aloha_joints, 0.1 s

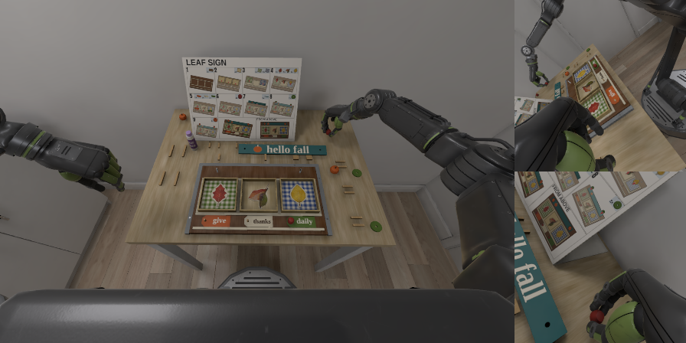R joints 68 39 -76 56 89 -45 -22, 648 -277 865, 0 0 -100, 86 51 0, 12, tips 16 31 124, 23 57 125, 6 58 125, -10 40 58, -21 40 53. L joints 68 91 -70 111 125 -76 -76, 322 354 998, 0 0 -100, 1 100 0, 18, tips 15 -23 124, 15 -70 125, 6 -43 74, -10 -40 66, -21 -39 60. Torso joints 449. Base. Head 0 56. Camera 94 1 1406, 56 0 -83, 0 -100 0
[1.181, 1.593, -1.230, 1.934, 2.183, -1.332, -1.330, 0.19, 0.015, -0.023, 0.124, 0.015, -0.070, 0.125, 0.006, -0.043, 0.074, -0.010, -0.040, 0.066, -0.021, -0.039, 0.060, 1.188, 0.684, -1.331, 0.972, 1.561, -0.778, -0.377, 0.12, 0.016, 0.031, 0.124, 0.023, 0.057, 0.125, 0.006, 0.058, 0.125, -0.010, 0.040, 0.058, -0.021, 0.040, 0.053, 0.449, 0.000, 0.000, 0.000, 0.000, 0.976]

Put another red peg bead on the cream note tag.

[1.181, 1.592, -1.230, 1.933, 2.182, -1.332, -1.329, 0.19, 0.015, -0.024, 0.124, 0.015, -0.069, 0.125, 0.006, -0.043, 0.073, -0.010, -0.040, 0.066, -0.021, -0.040, 0.059, 1.180, 0.757, -1.346, 1.183, 1.513, -0.788, -0.301, 0.00, 0.016, 0.041, 0.122, 0.023, 0.053, 0.123, 0.006, 0.054, 0.124, -0.010, 0.041, 0.057, -0.021, 0.041, 0.052, 0.449, 0.000, 0.000, 0.000, 0.002, 0.977]
